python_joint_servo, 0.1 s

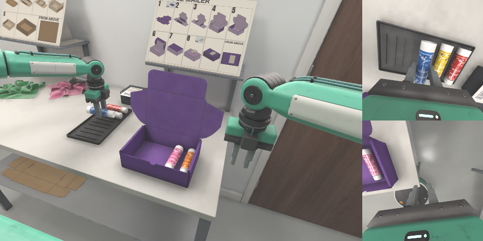R joints 129 53 -120 116 111 -83 56, 502 -271 163, 0 -1 -100, -1 -100 1, 24. L joints 107 41 -116 76 106 -78 126, 704 331 64, 1 -1 -100, 100 9 1, 33. Torso joints 480. Base. Camera 108 -194 521, 81 20 -55, 28 -96 7
right.servo_j([2.259, 0.931, -2.101, 2.027, 1.936, -1.454, 0.978])
right.gripper.move(0.024)
left.servo_j([1.864, 0.715, -2.029, 1.321, 1.851, -1.362, 2.194])
left.gripper.move(0.033)
torso.move(0.480)
base.move(0.000, 0.000, 0.000)

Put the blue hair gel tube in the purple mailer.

right.servo_j([2.260, 0.931, -2.100, 2.026, 1.937, -1.456, 0.978])
left.servo_j([1.961, 0.743, -2.023, 1.426, 1.879, -1.427, 2.106])
left.gripper.move(0.024)
torso.move(0.479)
